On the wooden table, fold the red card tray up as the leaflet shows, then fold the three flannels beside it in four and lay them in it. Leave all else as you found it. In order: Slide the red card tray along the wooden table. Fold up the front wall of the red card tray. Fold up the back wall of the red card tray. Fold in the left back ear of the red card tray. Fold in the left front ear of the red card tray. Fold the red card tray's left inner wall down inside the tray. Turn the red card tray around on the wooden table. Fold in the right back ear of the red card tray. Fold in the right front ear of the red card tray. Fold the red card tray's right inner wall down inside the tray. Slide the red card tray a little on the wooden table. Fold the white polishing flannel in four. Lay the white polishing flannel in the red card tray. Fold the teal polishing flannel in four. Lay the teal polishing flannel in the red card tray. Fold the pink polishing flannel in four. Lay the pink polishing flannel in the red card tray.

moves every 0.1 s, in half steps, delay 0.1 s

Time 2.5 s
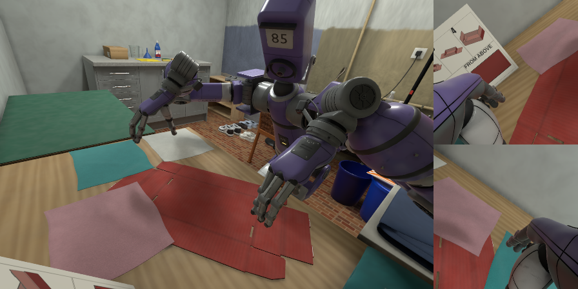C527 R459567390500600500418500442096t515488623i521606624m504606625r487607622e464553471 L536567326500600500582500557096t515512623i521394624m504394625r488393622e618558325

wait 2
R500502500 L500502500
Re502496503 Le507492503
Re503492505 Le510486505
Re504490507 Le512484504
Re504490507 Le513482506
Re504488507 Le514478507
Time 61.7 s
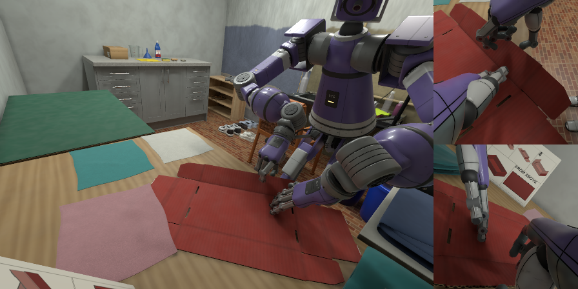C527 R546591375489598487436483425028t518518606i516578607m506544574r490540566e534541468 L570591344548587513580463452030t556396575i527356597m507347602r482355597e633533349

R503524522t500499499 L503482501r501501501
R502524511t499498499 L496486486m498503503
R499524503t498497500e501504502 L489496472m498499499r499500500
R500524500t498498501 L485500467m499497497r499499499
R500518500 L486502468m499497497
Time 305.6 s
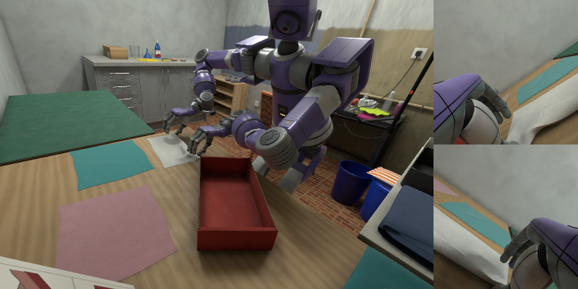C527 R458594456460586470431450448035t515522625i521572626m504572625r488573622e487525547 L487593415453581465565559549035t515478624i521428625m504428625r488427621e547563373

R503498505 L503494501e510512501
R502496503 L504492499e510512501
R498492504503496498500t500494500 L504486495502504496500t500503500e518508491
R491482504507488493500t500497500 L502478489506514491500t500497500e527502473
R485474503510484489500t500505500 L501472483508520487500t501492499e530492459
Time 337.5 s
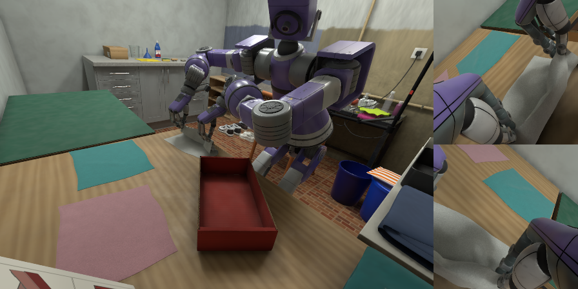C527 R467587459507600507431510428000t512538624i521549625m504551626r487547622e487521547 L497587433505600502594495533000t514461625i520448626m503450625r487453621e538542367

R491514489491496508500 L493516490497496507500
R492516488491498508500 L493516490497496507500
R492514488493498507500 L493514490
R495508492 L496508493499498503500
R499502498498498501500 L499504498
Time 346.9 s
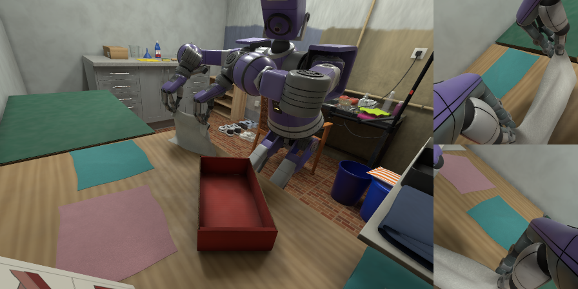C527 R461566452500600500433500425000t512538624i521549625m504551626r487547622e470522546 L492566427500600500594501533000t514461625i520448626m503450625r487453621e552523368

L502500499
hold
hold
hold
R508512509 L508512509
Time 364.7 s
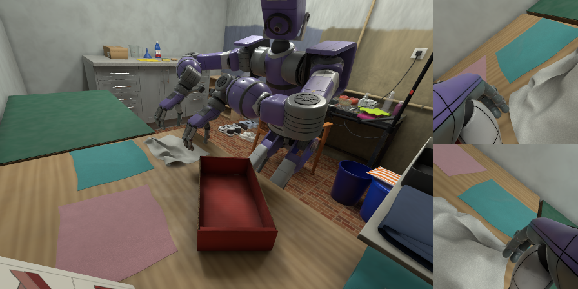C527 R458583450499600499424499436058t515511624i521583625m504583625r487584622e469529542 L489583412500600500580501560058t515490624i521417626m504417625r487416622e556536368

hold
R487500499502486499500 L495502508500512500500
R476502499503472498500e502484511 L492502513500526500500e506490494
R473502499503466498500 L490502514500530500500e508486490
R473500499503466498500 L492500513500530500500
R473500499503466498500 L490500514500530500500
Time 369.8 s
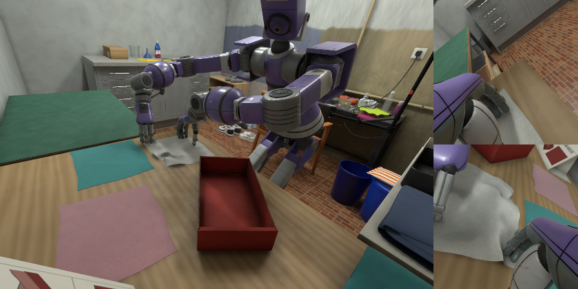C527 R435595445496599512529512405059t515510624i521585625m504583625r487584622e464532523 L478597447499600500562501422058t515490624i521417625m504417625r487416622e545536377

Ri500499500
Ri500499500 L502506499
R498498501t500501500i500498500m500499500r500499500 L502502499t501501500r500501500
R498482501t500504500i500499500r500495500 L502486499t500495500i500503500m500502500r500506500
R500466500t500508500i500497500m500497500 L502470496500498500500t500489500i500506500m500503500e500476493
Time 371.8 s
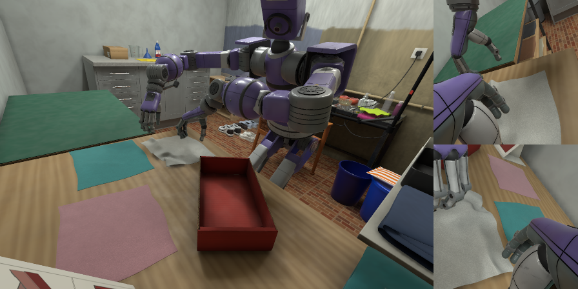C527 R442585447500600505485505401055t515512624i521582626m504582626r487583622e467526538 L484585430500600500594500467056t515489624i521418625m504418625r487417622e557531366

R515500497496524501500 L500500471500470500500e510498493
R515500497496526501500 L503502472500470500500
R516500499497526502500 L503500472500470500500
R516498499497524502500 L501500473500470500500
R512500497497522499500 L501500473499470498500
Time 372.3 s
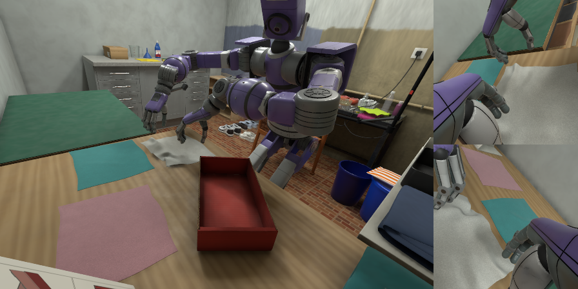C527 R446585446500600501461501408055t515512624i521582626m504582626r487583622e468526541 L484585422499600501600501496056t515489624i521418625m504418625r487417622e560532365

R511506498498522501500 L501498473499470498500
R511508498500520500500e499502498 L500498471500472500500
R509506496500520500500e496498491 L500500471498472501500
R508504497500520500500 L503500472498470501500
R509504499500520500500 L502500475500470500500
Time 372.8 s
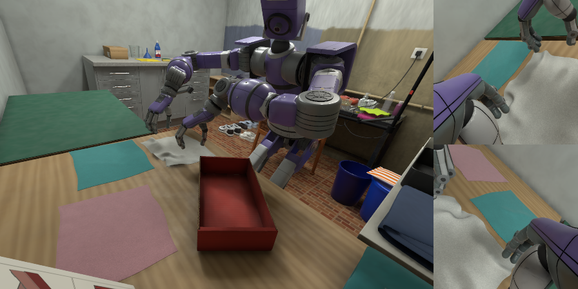C527 R449586445500600500443499418055t515512624i521582626m504582626r487583622e468527541 L484585414499600500597501524056t515489624i521418625m504418625r487417622e561533365

R511506498500520500500 L500504481500470500500
R509506496500520500500 L496508491499472498500
R509506496500522500500 L494510494499474498500e479504511
R509506499500520500500 L496510493500474500500
L496508493500472500500
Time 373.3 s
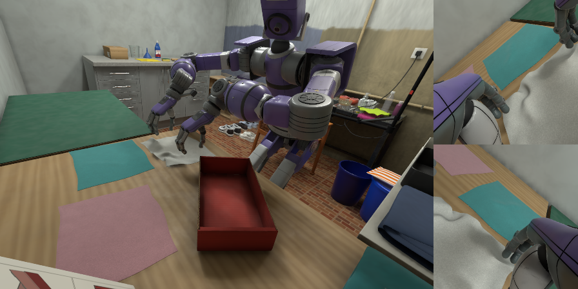C527 R452587445500600499428500431055t515512624i521582626m504582626r487583622e467529538 L484586410500600500587500549056t515489624i521418625m504418625r487417622e559535367

R502500499501504502500 L497508495500474500500
L499506498498486501500
R500500500500500500500
L500500500500500500500
hold
R500502500 L500502500
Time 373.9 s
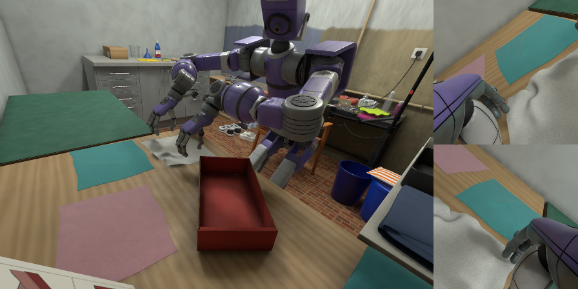C527 R452587445499600500426499433055t515512624i521582626m504582626r487583622e467530537 L484588409499600500579501562056t515489624i521418625m504418625r487417622e556537369

R502514499500498500500 L497514499
R503526501 L496526498500502500500
R503532501500498500500 L494532499
R504530499500498500500 L496532498500502500500
R504522499 L498524501
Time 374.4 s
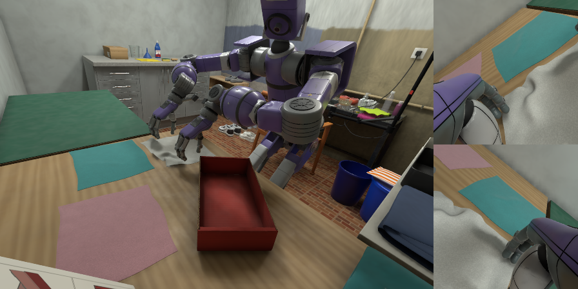C527 R452592445500600500426499432055t515512624i521582626m504582626r487583622e467532537 L483592409499600500579500561056t515489624i521418625m504418625r487417622e556540370

R501516502 L500516500e498500501
R500514500 L500514500
R500514500 L500512500
L500508500
hold
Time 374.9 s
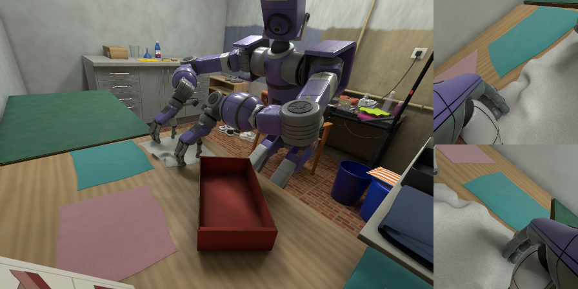C527 R453597444499600500427499432055t515511624i521582626m504582625r487583622e468534536 L482597409499600500580501560056t515489624i521418625m504418625r487417622e556541370

hold
Rt500506500i500495500m500495500r500495500 Lt500494500i500505500m500505500r500505500
hold
Rr500495500 Li500505500r500505500
Rt500505500i500494500m500495500r500495500 Lt501495500i500505500m500504500r500505500
Ri500494500m500495500r500495500 Li500505500m500504500r500505500
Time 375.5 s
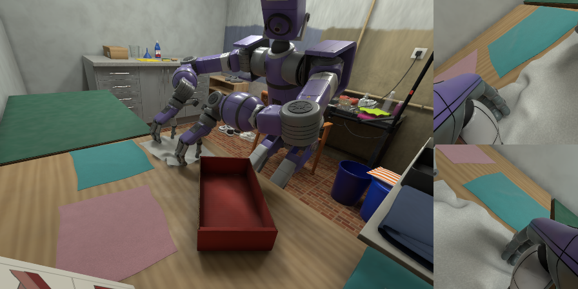C527 R453597445499600500427499432048t515515624i521578626m504578625r487578622e468534536 L482597409499600500580501560049t514486624i521422625m504422625r487422622e556541370

Rt500504500i500494500m500495500r500495500 Lt501496500i500505500m500504500r500506500
Rt500505500i500493500m500495500r500495500 Lt501495500i500505500m500504500r500506500
Ri500493500m500495500r500495500 L502506499i500505500m500504500r500506500
Rt500505500i500493500m500495500r500495500 Lt500495500i500505500m500504500r500506500
Rt500505500i500492499m500495500r500495500 Lt500495500i500505500m500504501r500506500
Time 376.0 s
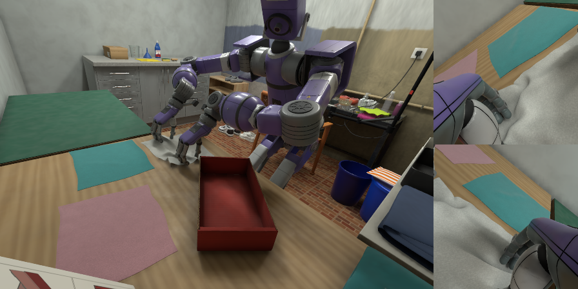C527 R453597444499600499427499432035t515519625i521569626m504570625r487570622e468534536 L482597409499600500580501560039t515483624i521429625m504428625r487431622e556541370

Rt500506500i500492499m500495500r500495500 Lt500495500i500506500m500504501r500506500
Rt500506500i500493500m500495500r500495500 Lt500494500i500506500m500505500r500506500
Rt501507500i500495500m500495500r500495500 Lt500494500i500506500m500505500r500506500
Rt501507500i500495500m500495500r500495500 Lt500494500i500506500m500505500r500506500
Rt501508500i500494500m500495500r500495500 Lt500494500i500506500m500505500r500506500
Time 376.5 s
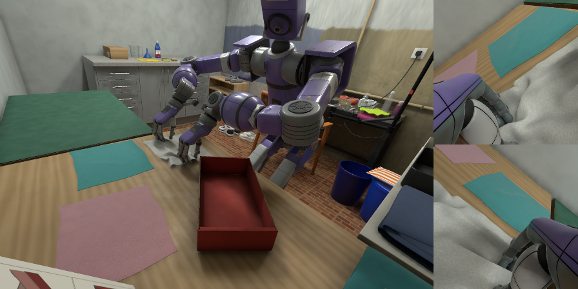C527 R453596445500600500427500432022t515524625i521559626m504562625r487562622e468534536 L482597409499600500580501560026t515477625i521437626m504435625r487440622e556541370

Rt500508499i500494500m500495500r500495500 Lt500493500i500506500m500505500r500506500
Rt500508499i500494500m500495500r500495500 Lt500493500i500507500m500505500r500506500
Rt500508499i500493499m500495500r500494500 Lt500493499i500507499m500505500r500506500
Ri500493499m500494500r500494500 Lt501493499i500507499m500505500r500506499
Rt500506500m500494500r500494500 Lt501493500i500507499m500505500r500505499
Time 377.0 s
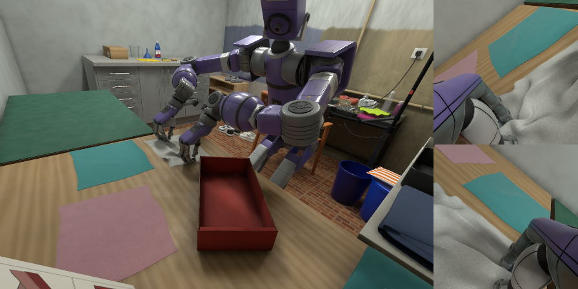C527 R453596444499600500427499432007t515532625i521551626m504555626r487554622e468534536 L482597409499600500580501560010t514469624i521446626m504443625r487449622e556541370

Rt500504500m500494500r500494500 Lm500505500
Rt500501500m500494500 Lt500495500i500506499m500505500
Rt501508498m501497499 Lt500499499m500505499
Rt501515496i499494498m501496498 Lm500506499
Rt502521493i499491497m501495497 Lt501492498m500501499
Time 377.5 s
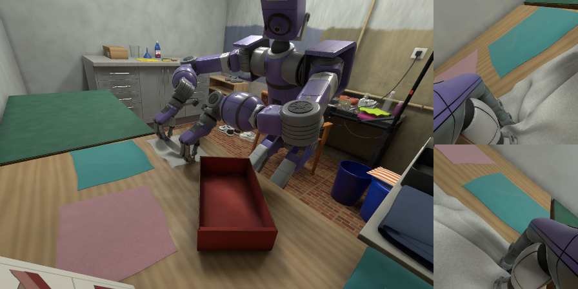C527 R453596444499600499427499432001t515533625i521548625m504550626r487547622e468534536 L482597409499600500580501560003t515468625i521450625m504449626r487453621e556541370

Rt502521493i499490496 Lt501484496i499507497m500502498
Lt502478494i499510496m500503498
Rt502521493i498490496m501494497 Lt502478493
Li498511496m501504498
Lt502478493
hold
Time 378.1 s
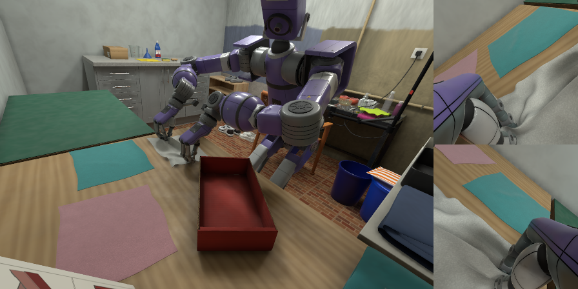C527 R453596444499600499427499432000t515534625i520548625m505550626r487547622e468534536 L482597409499600500580501560000t514465625i522451625m504450625r487453621e556541370

Rm500493497 Lt503479493
hold
hold
hold
hold
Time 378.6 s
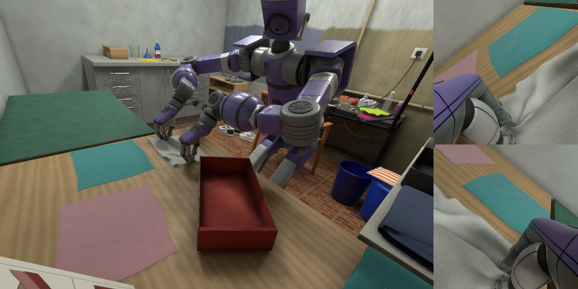C527 R453596444499600499427499432000t514535625i519548625m504550626r487547622e468534536 L483597409499600500580501560000t514464625i521450626m505449625r487453621e556541370

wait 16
R499496503 L499496498
R499484503 L500484500499500498500
R498474501 L500474500
R501468502 L503468501500502500500
R505456504502502496500e496472501 L506456501503502498500
R509446506506502491500 L509446506507500493500
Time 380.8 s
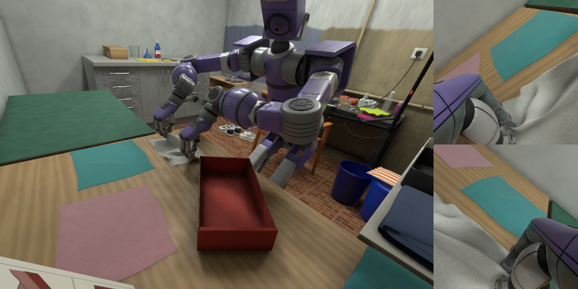C527 R453591445500600500427499432000t514535625i519548625m504549626r487547622e468532537 L483592409500600500580500560000t514464625i521450626m505449625r487453621e556539369

R510440508508500490500 L510442508508500490500
R510440508510498489500 L512440507510500489500e494464494
R510440508508500487500 L512438507510500489500
R513444508507500488500 L513444508510500489500
R525462517510500486500 L524464515511500488500
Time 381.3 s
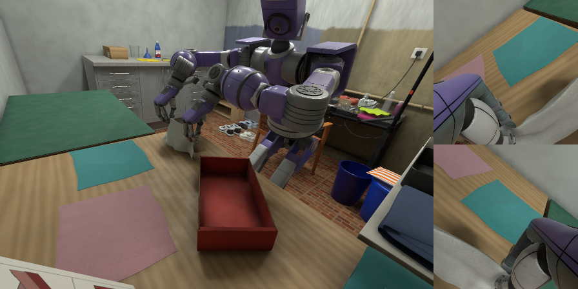C527 R456575447509599506427511433000t514535625i519548625m504549626r487547622e466524537 L486576411508599508580489560000t514464625i521450626m505449625r487453621e555530368

R538478525513500484500 L537480524513500484500
R542488528514500481500 L543490529515500483500
R541490530514502481500 L544490531515498483500
R541492530514502481500 L543490529515498483500e502496499
R544490531516500480500 L543490529515500483500e500492500
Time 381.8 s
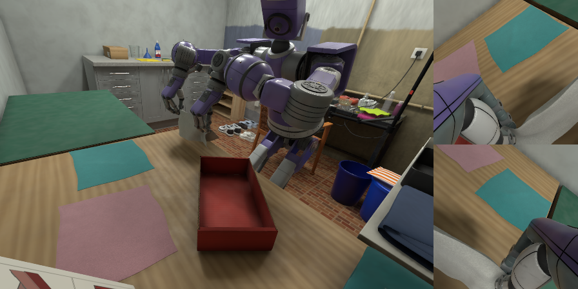C527 R466569454524596517429529435000t514535625i519548625m504549626r487547622e466521538 L496569418521596520576471558000t514464625i521450626m505449625r487453621e555529367

R544490531516500480500 L543490529517500482500e504480495
R543492529514500481500 L544492531515500483500e504478495
R542496528510500486500 L543496529510500486500
R540502529506500491500 L539504527508500490500
R540506529506502494500 L539506527507500493500
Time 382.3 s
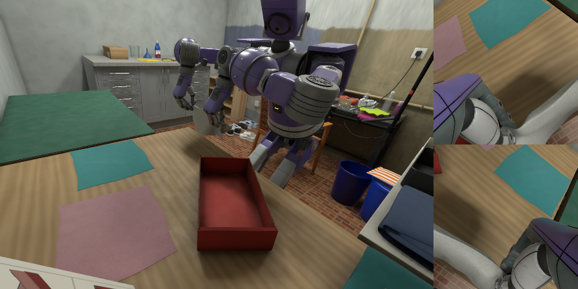C527 R479566463539588528436548440000t514535625i519548625m504549626r487547622e467519539 L509567427535588532571453553000t514464625i521450626m505449625r487453621e556526366

R540508529506502494500e506496517 L540506529506500494500
R539508527505500492500e507494514 L540506529506498494500
R540506529505500492500 L540508529506500494500
R540504529505500492500 L540506529506500494500
R536506526506500494500 L539506527506500494500
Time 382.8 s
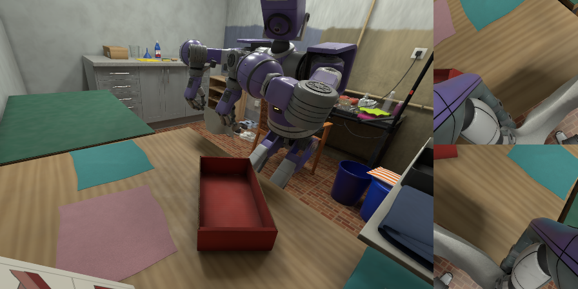C527 R490568471544584532438554443000t514535625i519549625m504549626r487547622e469519544 L520568435539584538567446550000t513464625i521450626m505449625r487453621e557529366

R523504516 L523504516
hold
L500500500
hold
hold
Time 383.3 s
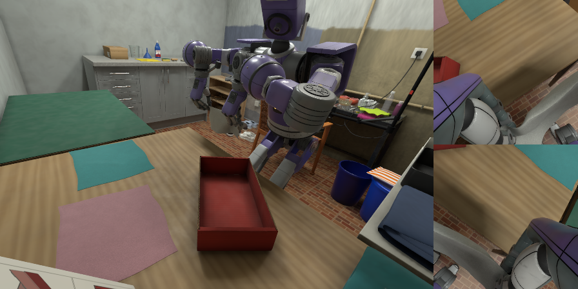C527 R495569475546582534440557444000t514535625i519549625m504549626r487547622e470519546 L525569439541582540566443549000t513464625i521450626m505449625r487453621e557530366

hold
hold
hold
R500528500 L500528500
R500556500 L500556500
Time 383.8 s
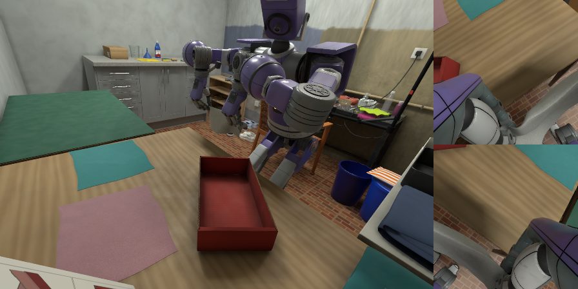C527 R495569475546582534440557444000t514535625i519549625m504549626r487547622e470519546 L525569439541582540566443549000t513464625i521450626m505449625r487453621e557530366

R500564500 L500564500e514530500
R499560498 L497560499
R487542492 L486542490
R475522483 L475522480
R470512479 L471512478
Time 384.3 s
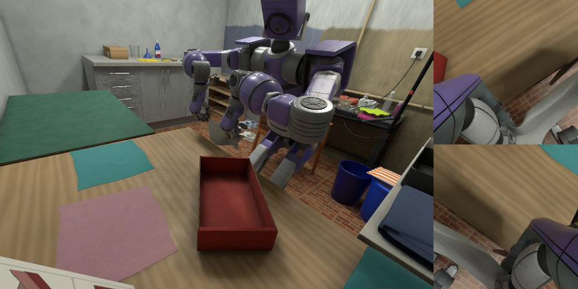C527 R494583474547582534440557444000t514535625i519549625m504549626r487547622e470525546 L524584438542582540566443549000t513464625i521450626m505449625r487453621e560538367

R470512479 L470512479
R470512479 L470512479
R469512477 L467512479500500500500
R468510476 L466510477
R465508475e491500479 L465506475
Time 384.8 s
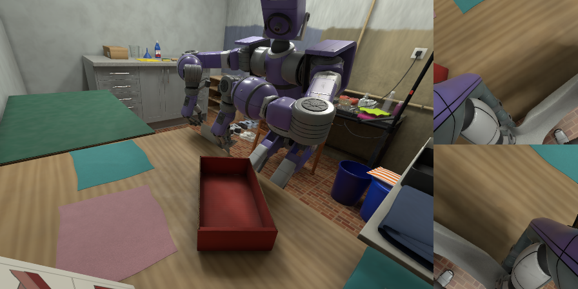C527 R486587468547582534440557444000t514535625i519549625m504549626r487547622e468527541 L516587432542582540566443549000t513464625i521450626m505449625r487453621e560538367

R464506474e490494473 L464506474
R462506475e492500477 L464506474
R464508474e493504474 L465506475
R464508474501500502500 L462508475497500499500
R464506474 L462508475
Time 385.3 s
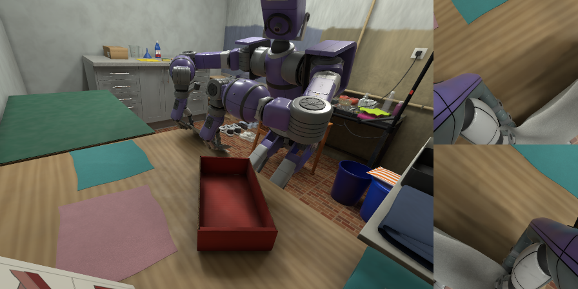C527 R476589461547582534440558444000t514535625i519549625m504549626r487547622e466527534 L506589425542582540566442549000t513464625i521450626m505449625r487453621e559538367

R462508475 L464508474
R463508476 L464508474e489492505
R464508474 L464508474
R464508474501498502500 L463508476500502500500
R464508474 L462508475
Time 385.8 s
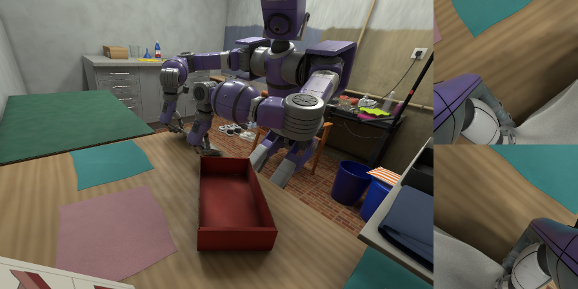C527 R465591454546582535440558445000t514535625i519549625m504549626r487547622e464528526 L495591418543582539565443549000t513464625i521450626m505449625r487453621e555537369

R464508474 L462508475
R465510475 L465508475498500501500
R464510474 L464508474497500499500
R464508474 L464510474
R464508474501498502500 L464510474
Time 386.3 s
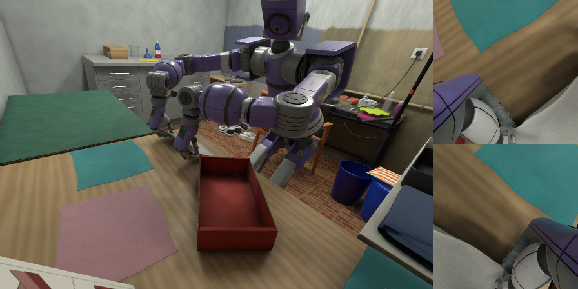C527 R455593447546581536440558445000t514535625i519549625m504549626r487547622e463530516 L485594411544582538565442549000t513464625i521450626m505449625r487453621e550537373

R465508475 L466508477
R480506487 L480504487
R493502497
hold
L500500500
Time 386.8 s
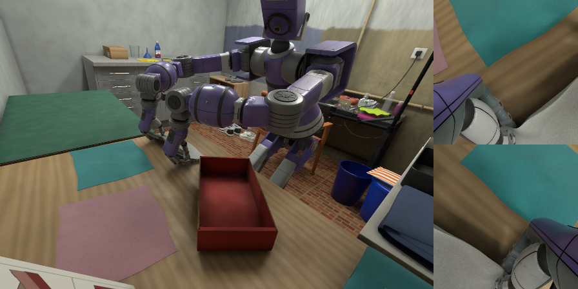C527 R448595442545581537440558445000t514535625i519549625m504549626r487547622e463531509 L478595406544582538565442549000t513464625i521450625m505449625r487453621e546537376

hold
Rm500495497 Lt503481493m500505498r500499501
Rt502510496i501500499m500504499r499509501 L501500502t503491497i500501499m499496500r499491502
R503498501t501491500i503519503m500516501r499521502 Lt502511500i501481502m499482501r499478502
Rt501478500i502529501m500527501r498531501 L503498501t502525500i500471501m500471501r498465501
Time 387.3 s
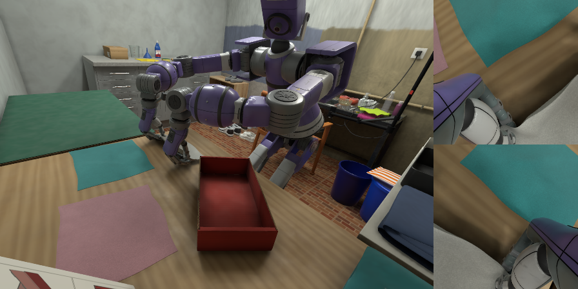C527 R449595442545582536440558444000t514536624i519550625m504551625r487551622e463531510 L478595406544582538566443549001t513463624i521449626m504447625r487449623e546537376

R501498502t501473500i501530499m500529500r500526499 Lt501529500i500471500m500476500r501475499
R502498503t500482500i500517499r502515498 L503500501t500520500i500482499m500482500r502487498
Ri500516499m500515499r501510498 L503506501t500508499i500482498m500482499r501492499
R498506501i500513499m500513500r502507499 L500506500t500502500i500482498m500483499r501490499
R498506501i500514499m500512500r501506499 L500506500i500482498m500482500r501490499
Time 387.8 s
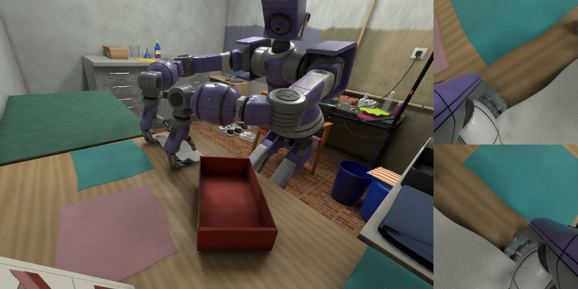C527 R449593443544582536440557444051t515511625i521576625m504577624r487581621e463531511 L479594407543582537566443549053t515491624i521423625m504423624r487420622e546536376

R501506502i500513500m500512501r501505500 L502508499i500484499m500485500r501491499
Ri500512500 Li501486499m500487501
R500508500m500509501r500502500 L501510497i501487500m500488502
R501508502m500509501r500501500 L502510499i501487500
R501506502m500508502r499500500e499494503 L502510499r500498500
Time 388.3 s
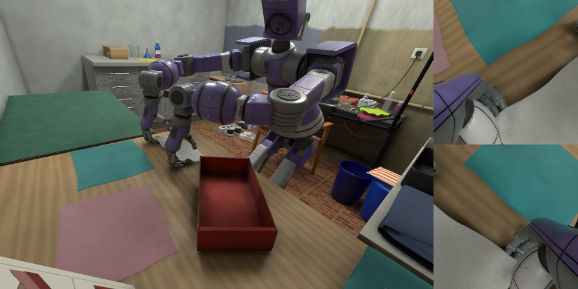C527 R450593443544582536440557444057t515511625i521582624m504583624r488586621e463530511 L480593407543582537566444549061t515491625i521415624m504414624r488412621e546536375

R501506502i501509501r499498501 L503510501i501489501
R502506503r499497501 L504508499m501491502r499503501
R502504503 L504508499i501491501r499504501
R500502500502500499500i501506500m500504501r500498500 L502506499i501492500m500494502r499504501
R496498498i501504500m500502501 L498502497i501493499m500496501
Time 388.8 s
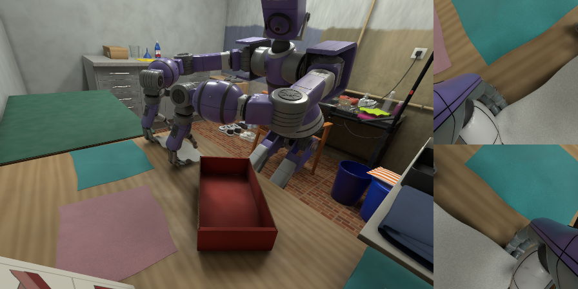C527 R451592444544582536440557444061t515511625i521586625m504587626r487583622e463529512 L480592407542583537566444550064t515491625i521412626m505411626r487413621e547536375

R491490494i501503500m500500501 L493494493i500494499m500497501r500501500
R486482490i501500500 L488484489i500496499m500498500e489482502
R483470485i500495500m500495499 L483470485i500503500m500503500
R481464486498500501500i499493500m500495499 L481462486500502500500i500508500m499506499
R481468500493494507500 L487472494496512505500i499508500m499506499
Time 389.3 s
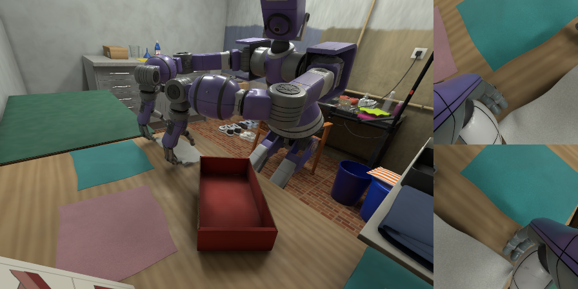C527 R447586441544582536440557444060t515511625i522587625m504585626r487583622e462527510 L477587405544582537566443549067t515491625i522409625m505410626r487415622e545533375

R483476518488490515500 L494484506493520512500m500504499
R484480527488488518500 L499486513493524514500
R484482527485488517500 L499486513493526514500m500501500
R484484527485488517500 L498488511492524513500
R485484529487486516500 L499490513492524513500
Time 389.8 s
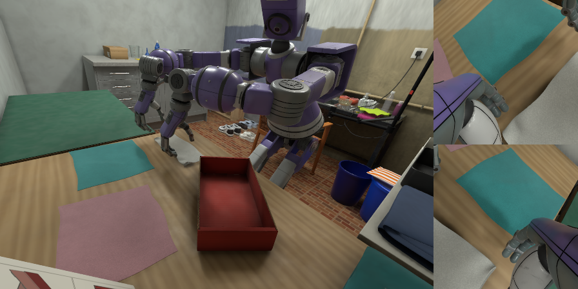C527 R442580446529591529439541433057t515511625i521583625m504583626r487583622e462525519 L476582406540588523580453538061t515491625i521415625m504415625r487415622e546530374

R489488531484486515500 L499490513493524514500
R496494534482486512500 L500488512494524513500
R499498539482486512500e521494572 L500488512493524512500
R499498539482486512500 L499490513494524513500
R498496537482486512500 L499494517497528514500
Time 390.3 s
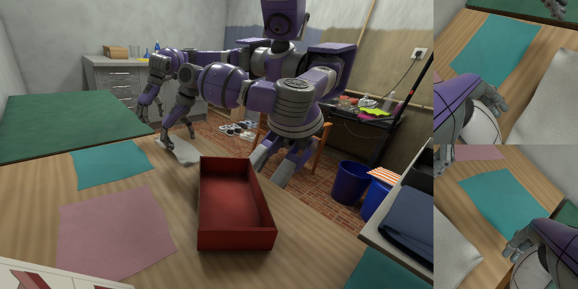C527 R439578455512598517444521419057t515511625i521583625m504583626r487583622e466524537 L475579409532594508592467520061t515491625i521415625m504415625r487415622e548529372

R498496537482486512500 L503498522500530512500e510500493
R499498539480486510500 L503500522502528511500e510500493
R499498534482486509500 L503500522502528511500
R498500523490492507500 L502502525502530511500
L501500523502530511500
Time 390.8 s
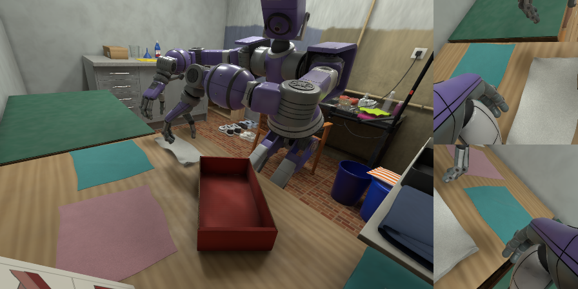C527 R438577464500600501454501411057t515511625i521583625m504583626r487583622e475523554 L475579415522597500597478493061t515491625i521415625m504415625r487415622e550529370

L501500521502530511500
L503500522503530512500
L503500522503528512500
L501500523502530511500
L501500523502530511500
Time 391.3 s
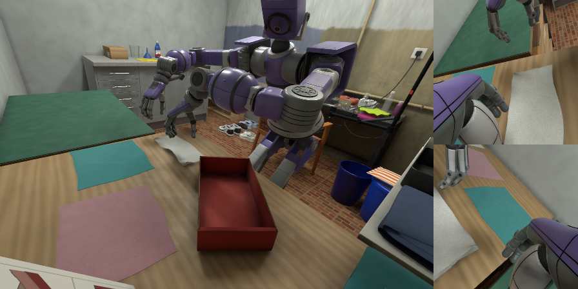C527 R438577465500600500455500411057t515511625i521583625m504583626r487583622e476522556 L475579421511599497593489465061t515491625i521415625m504415625r487415622e553532369

L501502523502530511500
L500506522503530508500
L499508520503530505500e497504502
L499510520505530504500
L499512520505530504500
